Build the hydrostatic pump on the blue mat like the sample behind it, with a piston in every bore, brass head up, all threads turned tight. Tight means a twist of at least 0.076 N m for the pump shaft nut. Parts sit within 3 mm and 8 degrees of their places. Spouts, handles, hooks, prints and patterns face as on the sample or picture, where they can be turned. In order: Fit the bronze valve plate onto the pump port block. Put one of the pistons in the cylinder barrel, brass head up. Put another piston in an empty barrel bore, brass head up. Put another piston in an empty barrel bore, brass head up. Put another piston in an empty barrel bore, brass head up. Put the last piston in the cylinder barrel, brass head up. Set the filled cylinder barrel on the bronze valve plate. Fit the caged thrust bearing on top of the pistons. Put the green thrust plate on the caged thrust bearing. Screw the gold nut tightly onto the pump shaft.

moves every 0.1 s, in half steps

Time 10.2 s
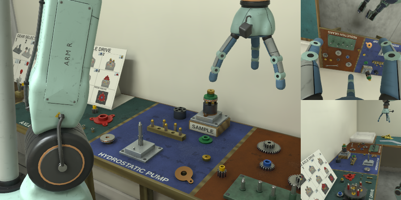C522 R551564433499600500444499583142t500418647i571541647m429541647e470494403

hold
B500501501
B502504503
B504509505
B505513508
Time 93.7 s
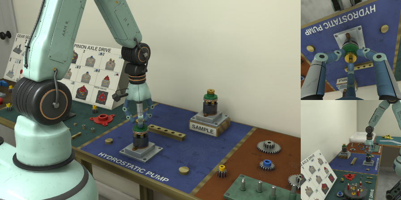C522 R485635525500600501480499598035t500475647i522512647m478513647e451500490

R500500500499398498500
R500500500499398498500
R500500500497398499500
R500500500497398499500
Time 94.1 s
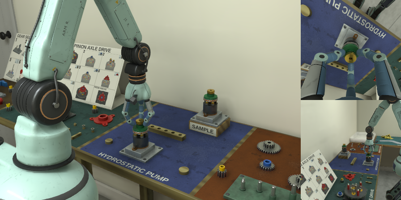C522 R485635525500600500417500555035t500475647i522512647m478513647e451500491

R500500500500400500500
R500500500500408500500
R500500500500420500500t500506500i496498500m504498500
R500502500500440500500
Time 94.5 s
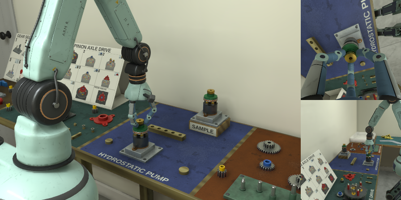C522 R485635525500600500400500493031t500478647i521512647m479512647e451500491

R500502500500458500500t500506500i496498500m504498500
R500502500500480500500t500500499i496498500m504497500
R500500500500496500500i499500500m504497500
R498500501500514500500t500506498i496498498m504498498
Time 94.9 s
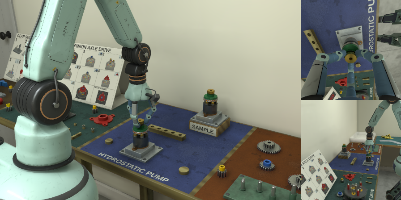C522 R485636525500600500402500481027t500478647i519511647m482510647e452500491

R500502500500532500500t500512496i490494495m509495495
R500502500500552500500t500513496i488493494m511494494
R500500500500570500500t500512495i487493494m511493494
R498500501500586500500t500513495i486492493m512491493
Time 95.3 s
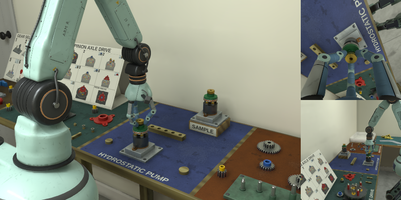C522 R486636525500600500403500525024t500480647i518510646m483511646e452500491

R498500501500598500500t500514494i485491492m514490492
R500500500500602500500i484490492
R498500501503604501500
R498500501503604501500
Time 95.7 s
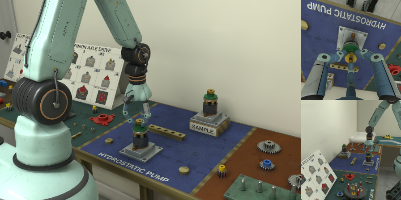C522 R486636525500600500449500586023t500480647i517510646m483510646e451500491

R500500500501602502500
R498500501501604502500
R498500501500604500500
R500500500500604500500
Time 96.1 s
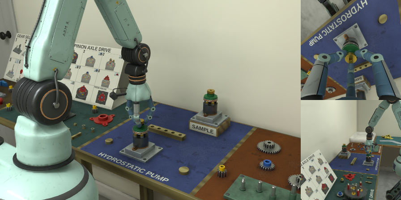C522 R486636525500600499525500597023t500480647i517510646m483510646e451500491

R500500500501602502500
R500500500503604501500
R498500501502602499500
R498498501500602500500
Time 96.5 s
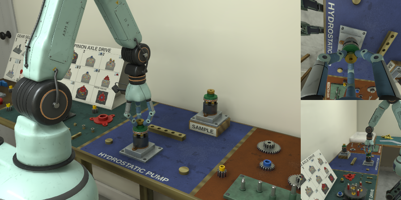C522 R485636525500600500586500550023t500481647i517510646m482510646e452500491

R500500500501602502500
R500500500503604501500m515489491
R500498500502604499500
R500500500500602500500
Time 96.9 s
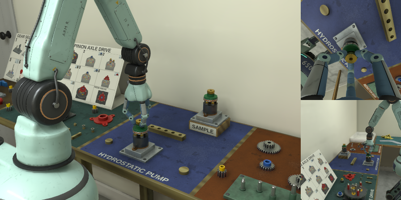C522 R486636525500600500597500474023t500481647i517510647m483510646e451500491

R500500500500606500500
R500498500500606500500
R500498500500604500500
R500500500503604501500
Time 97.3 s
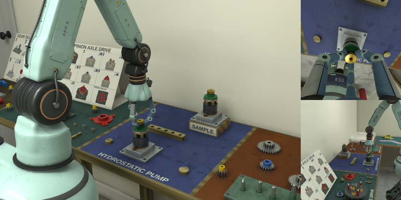C522 R486636525500600500549500413023t500481647i517510647m483510646e452500491

R500498500502600499500
R500498500500590500500
R498500501500578500500
R500498500500560500500
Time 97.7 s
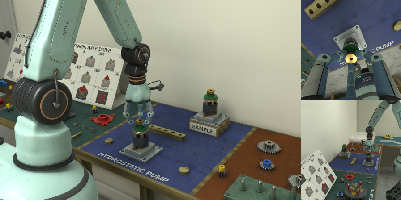C522 R486636525500600500486500401023t500481647i517510647m483510646e452500491

R500498500500540500500i485489491m515490492
R500500500500522500500
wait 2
Rt500511495i488492493m511492494
Rt500504498i496497498m504497498
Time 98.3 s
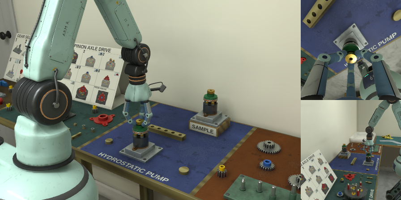C522 R486636525500600500472500404025t500480647i518510647m482511646e452500491

Rt500499500i501500500m499501500
Rt500497500i503501500m497502500
R498500501t500496500i504502500m496502500
hold
Rm499500500
Rt500498500
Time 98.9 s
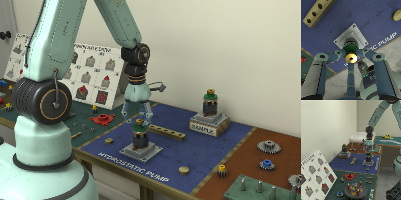C522 R485636526500600500472500404033t500476647i522512647m479513646e451500491

R500500500500498500500m499500500
R500500500500486500500
R500500500500470500500
R500500500500448500500
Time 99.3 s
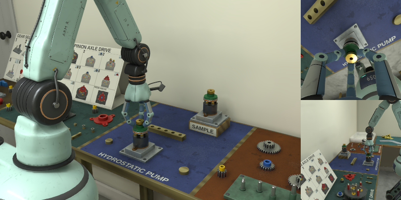C522 R485636526500600500484500401035t500474647i522512647m478513646e451500491

R500500500500430500500
R500500500500412500500
R500500500500400500500
R500500500499398498500
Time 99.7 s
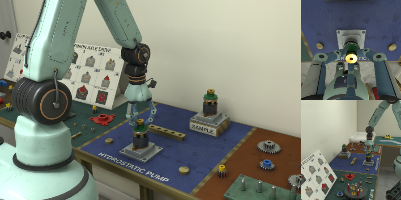C522 R485636526500600500546500411035t500474647i522512647m478513646e451500491

R500500500499398498500
R500500500498396501500
R502500499498398501500
R502500499500398500500
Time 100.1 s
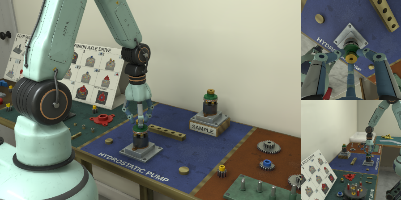C522 R485636525500600500595500470035t500474647i522512647m478513646e452500491

R500500500499396498500
R498500501499396498500
R500500500500398500500
R500500500500396500500
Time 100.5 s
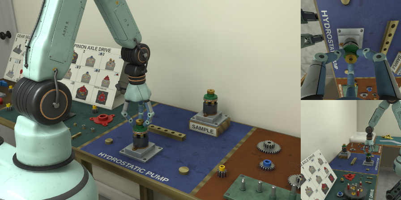C522 R485636525500600500589500546035t500474647i522512647m478513646e452500491

R500500500500396500500
R500500500499396498500
R500500500499398498500
R500500500497396499500
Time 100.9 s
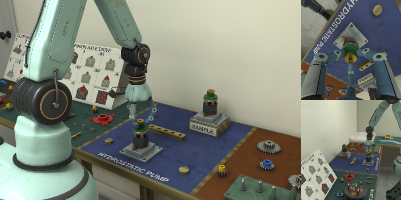C522 R485636525500600500530500595035t500474647i522512647m478513646e451500491

R500500500497394499500
R500500500500396500500
R500500500500398500500
R500500500499398498500
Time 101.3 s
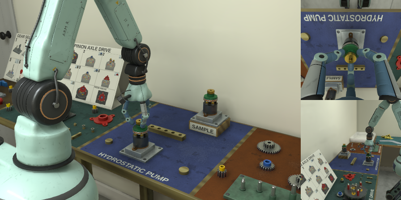C522 R485636525500600500452500588035t500474647i522512647m478513646e452500491

R500500500499398498500
R500500500500396500500
R500500500498398501500
R500500500499406498500
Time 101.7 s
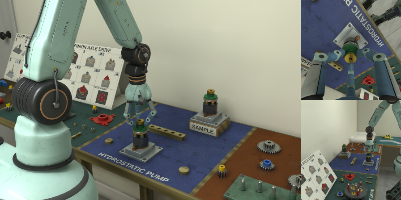C522 R485636525500600500404500528035t500474647i522512647m478513646e452500491

R500500500499422498500t500506500i495498500m504498501
R500500500500440500500
R500500500500460500500t500506500i495498500m504498500
R500500500500478500500t500501500i495497500m505497500
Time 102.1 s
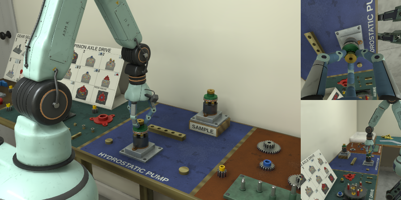C522 R485636525500600500402500482027t500478647i518511647m481511647e452500491

R498500501500496500500t500500499i500499499m505497499
R500500500500514500500t500504499i498498499m502499499
R500502500500530500500t500510497i492495496m507496496
R500502500500552500500t500513495i486493494m511493494
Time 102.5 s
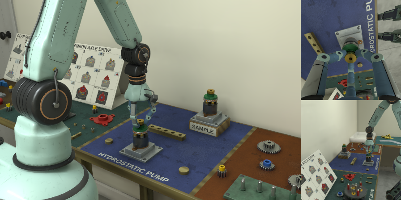C522 R485636525500600500400500490025t500479647i518510647m483511647e452500491

R500500500500572500500
R500500500500588500500t500513494i485492493m513491493
R498500501501596502500t500514494i485491492m514490492
R498500501501604502500t500515493i483490491m516489491
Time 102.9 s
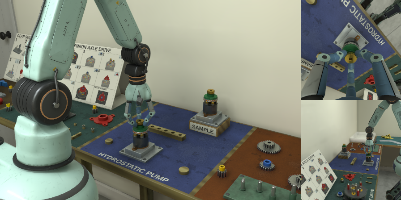C522 R485636525500600500415500552024t500480647i517510647m483510647e452500491

R500500500500602500500m516490491
R498500501500604500500
R498500501502604499500
R500500500503604501500
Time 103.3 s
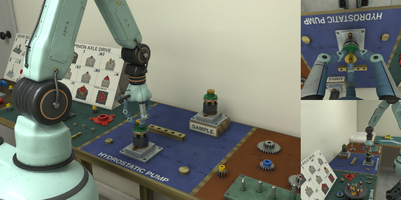C522 R485636525500600500477500597023t500480647i516510646m483510647e452500491

R500498500501602502500
R500498500501602502500
R500500500500604500500
R500498500500604500500
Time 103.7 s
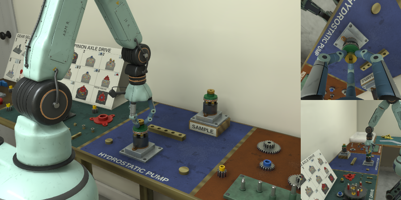C522 R486636525500600500553500585023t500480647i516510647m483510647e452500491

R498498501503602501500
R500500500503604501500
R500498500500604500500
R498498501500604500500
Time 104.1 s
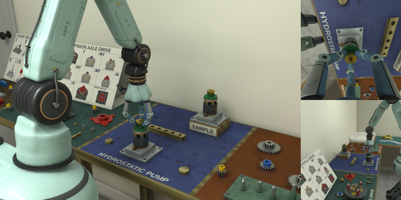C522 R486636525500600500597500523023t500480647i516511647m483511647e452500491

R500500500501604502500
R500498500501604502500
R498498501500602500500
R497498499502604499500t500514494m516488491
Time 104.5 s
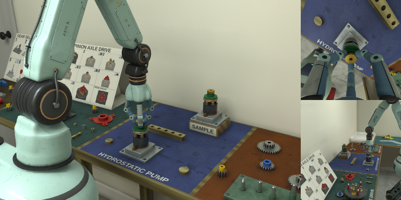C522 R486636525500600500585500447023t500481647i516511647m483511647e452501491

R499498498502604499500
R500498500500602500500
R498498501501602502500
R498498501501592502500
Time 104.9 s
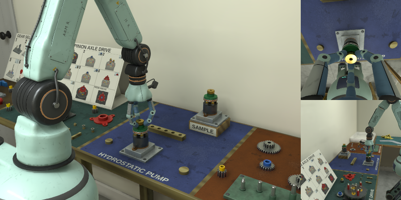C522 R486636525500600500523500403023t500481647i517511647m483510647e452500491

R498498501500582500500
R498498501500560500500
R498498501500540500500
R498498501500520500500
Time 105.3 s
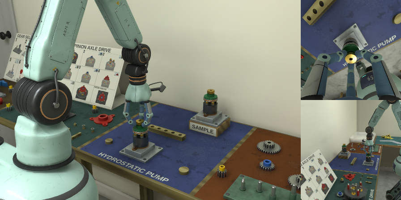C522 R486636525500600500475500403023t500480647i517511647m483510647e452500491

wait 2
Rt500510495i487492493m512491493
Rt500504499i495497498m504497498
Rt500499500i501500500m499501500
R498500501t500497500i503502500m497502500
Rt500495500i504502500m496502500
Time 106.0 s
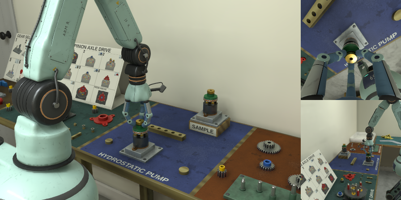C522 R485636526500600500472500404029t500478647i519512647m481512647e452500491

R500500500500500500500t500495499i504502499m495502499
Rm498501500
Rt500499500i501500500m499500500
R500500500500498500500
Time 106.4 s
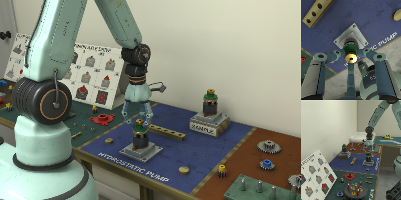C522 R485636525500600500472500404036t500474647i522514647m478513646e452500491

R500500500500484500500
R500500500500468500500
R500500500500448500500
R500500500500430500500
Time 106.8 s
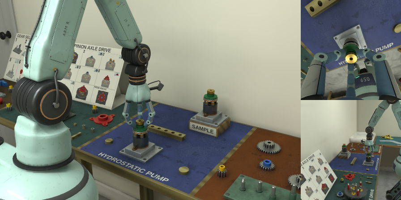C522 R485636525500600500503500400035t500474647i522513647m478513646e452500491

R500500500500412500500
R500500500499400498500
R500500500499396498500
R500500500500394500500
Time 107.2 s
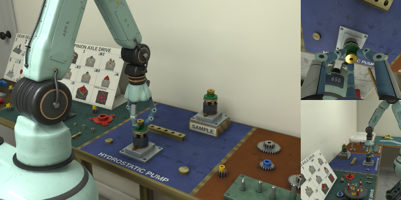C522 R485636526500600500571500429035t500474647i522513647m478513646e452500491

R500500500500396500500
R500500500500396500500
R500500500500394500500
R500500500499396498500
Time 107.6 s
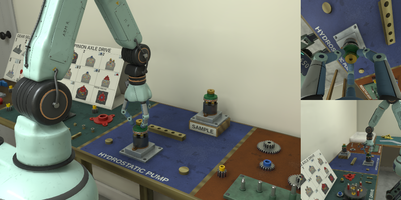C522 R485636525500600501600500502035t500474647i522513647m478513646e452500491

R500500500499396498500
R500500500497394499500
R500500500498398501500
R500500500500394500500
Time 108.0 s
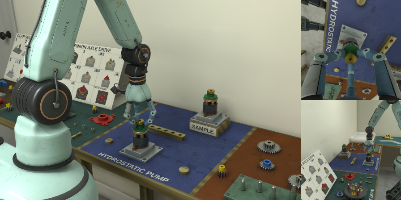C522 R485636525500600500569500573035t500474647i522513647m478513646e452500491

R500500500500396500500
R500500500499396498500
R500500500499396498500
R500500500499396498500
